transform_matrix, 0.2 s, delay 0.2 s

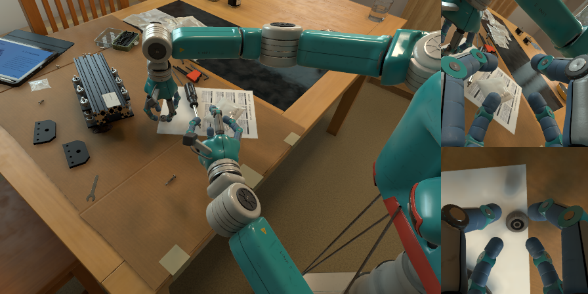R 603 -438 30, 0 0 -100, 61 -79 0, 38, tips 0 -25 123, 26 0 123, 0 26 123, -26 0 123. L 478 -254 172, 14 -99 0, -4 -1 100, 45, tips 0 29 123, 29 0 123, 0 -29 123, -29 0 123. Camera 510 206 602, -8 -67 -74, -100 4 7
right matrix: 0.794 0.608 0.002 0.603 0.608 -0.794 0.002 -0.438 0.003 -0.001 -1.000 0.030; gripper: 0.038; thumb: 0.000 -0.025 0.123; index: 0.026 0.000 0.123; middle: 0.000 0.026 0.123; ring: -0.026 0.000 0.123
left matrix: 0.989 -0.044 0.139 0.478 0.139 -0.006 -0.990 -0.254 0.044 0.999 0.000 0.172; gripper: 0.045; thumb: 0.000 0.029 0.123; index: 0.029 0.000 0.123; middle: 0.000 -0.029 0.123; ring: -0.029 0.000 0.123

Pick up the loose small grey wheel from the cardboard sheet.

right matrix: 0.795 0.607 0.002 0.603 0.607 -0.795 0.001 -0.438 0.003 0.000 -1.000 0.027; thumb: 0.000 -0.026 0.124; middle: 0.000 0.026 0.124; ring: -0.026 0.000 0.124
left gripper: 0.046; index: 0.030 0.000 0.123; middle: 0.000 -0.030 0.123; ring: -0.030 0.000 0.123
